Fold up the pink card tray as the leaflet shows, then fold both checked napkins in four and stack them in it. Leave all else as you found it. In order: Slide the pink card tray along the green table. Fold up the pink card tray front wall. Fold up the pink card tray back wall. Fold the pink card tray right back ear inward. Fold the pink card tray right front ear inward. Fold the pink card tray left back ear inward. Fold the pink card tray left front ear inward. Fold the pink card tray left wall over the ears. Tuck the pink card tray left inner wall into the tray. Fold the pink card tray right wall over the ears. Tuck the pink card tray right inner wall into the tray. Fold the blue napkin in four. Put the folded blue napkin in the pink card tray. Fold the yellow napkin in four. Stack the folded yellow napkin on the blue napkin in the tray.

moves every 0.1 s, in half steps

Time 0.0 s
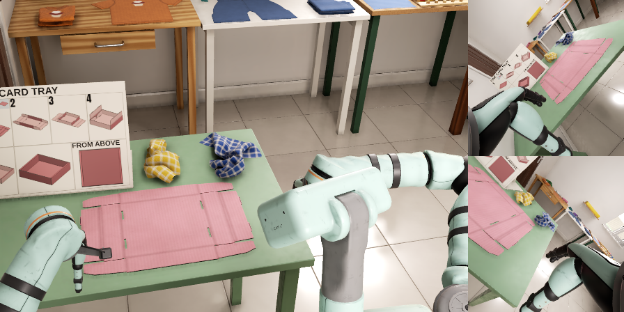C534 R546703499500600500483500599081t513490603i518589604m503590605e625656472 L434691440500600500517500401081t513510603i518411604m503411605e415685357

R502498498 L502496498
B503503500
B511510500
B522519500
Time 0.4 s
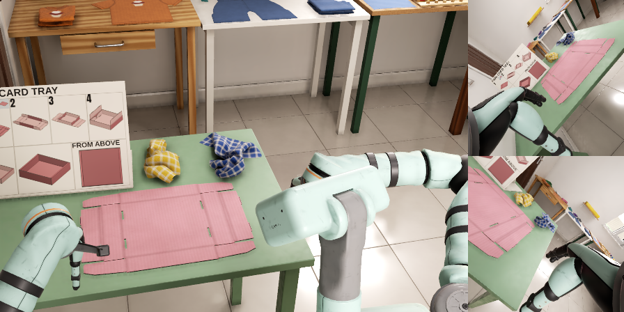C534 R543702501499600500483500599081t513490603i518589604m503590605e623656474 L432690442499600500517500401081t513510603i518411604m503411605e413685359

B531527499
B538533499
B543537499
B544538499
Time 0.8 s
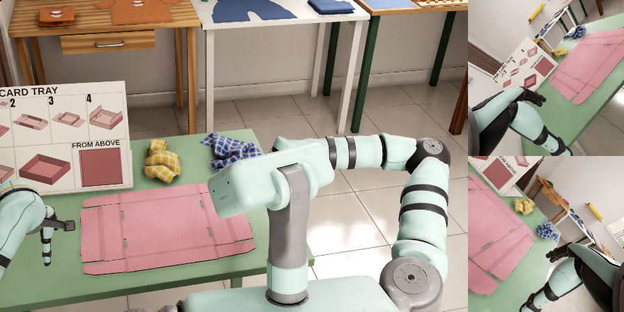C534 R525703517500600500484501599081t513490603i518589604m503590605e606656487 L412692458500600500517500401081t513510603i518411604m503411605e396685373

R503494495 B542536500
B538532500
B530526499
B521519499
